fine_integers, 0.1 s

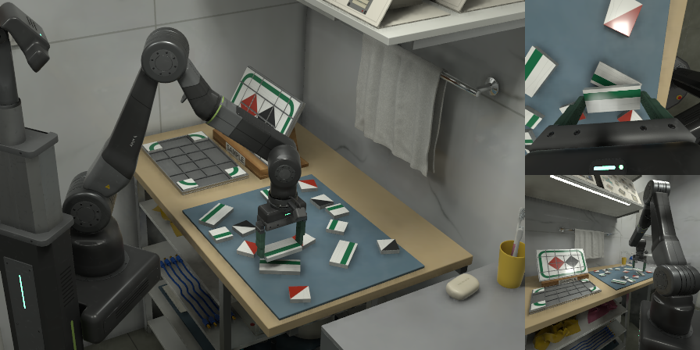R 205 -448 62, 0 2 -100, -83 56 1, 100. Base. Camera -1330 -1089 1215, 79 36 -50, 42 -91 2
20471,-44818,6225,-14599,27690,260,9954,0,0,0

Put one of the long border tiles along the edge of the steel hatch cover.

20800,-44641,6368,-12249,28790,259,8969,-1,1,0
